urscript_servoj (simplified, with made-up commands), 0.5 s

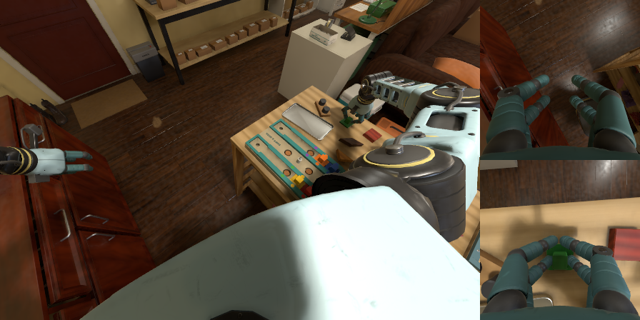R joints 41 81 -69 50 -95 52 -34, 344 -764 35, 5 -34 -94, -99 -13 0, 1, tips 19 -10 128, 19 7 127, -19 17 131, -19 -18 130. L joints 105 68 -115 106 -97 54 -68, 543 300 165, 40 -13 -90, -31 -95 0, 32, tips 19 24 131, 19 -23 131, -19 -24 131, -19 24 131. Torso joints 822. Base. Camera 111 -32 604, 43 -23 -88, -47 -88 0
right: servoj([0.7142, 1.4189, -1.1976, 0.8680, -1.6571, 0.9113, -0.5897])
right: rq_move(252)
right: set_thumb([0.019, -0.010, 0.128])
right: set_index([0.019, 0.007, 0.127])
right: set_middle([-0.019, 0.017, 0.131])
right: set_ring([-0.019, -0.018, 0.130])
left: servoj([1.8250, 1.1925, -2.0072, 1.8446, -1.6968, 0.9375, -1.1944])
left: rq_move(183)
left: set_thumb([0.019, 0.024, 0.131])
left: set_index([0.019, -0.023, 0.131])
left: set_middle([-0.019, -0.024, 0.131])
left: set_ring([-0.019, 0.024, 0.131])
set_torso([0.822])
set_base([0.000, 0.000, 0.0000])

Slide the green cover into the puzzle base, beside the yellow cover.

right: servoj([0.7457, 1.5865, -1.1609, 1.3335, -1.8054, 0.9958, -0.4144])
right: rq_move(253)
right: set_middle([-0.019, 0.005, 0.126])
right: set_ring([-0.019, -0.006, 0.126])
left: servoj([1.8247, 1.1918, -2.0072, 1.8434, -1.6960, 0.9372, -1.1951])
left: rq_move(182)
left: set_thumb([0.019, 0.025, 0.131])
left: set_middle([-0.019, -0.025, 0.131])
left: set_ring([-0.019, 0.025, 0.131])
